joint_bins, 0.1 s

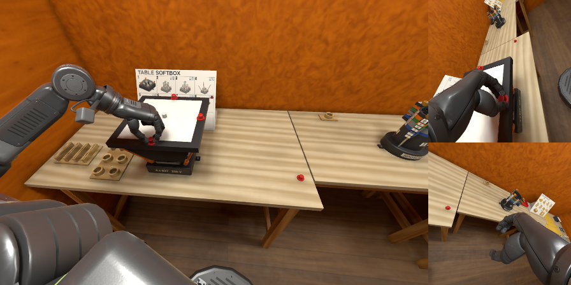R joints 104 74 -71 121 -99 88 -135, 412 -319 1141, 0 1 -100, 100 0 0, 50, tips 15 14 125, 24 79 125, 6 79 125, -10 40 66, -21 39 60. L joints 129 110 -106 125 104 -77 -19, 295 395 1047, 2 0 -100, -79 61 -2, 10, tips 14 -30 124, 23 -54 124, 6 -55 124, -10 -43 56, -22 -42 51. Torso joints 301. Base. Head 30 43. Camera 74 39 1395, 61 37 -71, 51 -86 -2

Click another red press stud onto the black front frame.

128 128 128 128 128 128 128 133 128 128 128 128 128 128 128 128 128 128 128 128 128 128 128 128 128 128 128 128 128 128 0 128 128 128 128 128 128 128 128 128 128 128 128 128 128 128 128 128 128 128 128 128
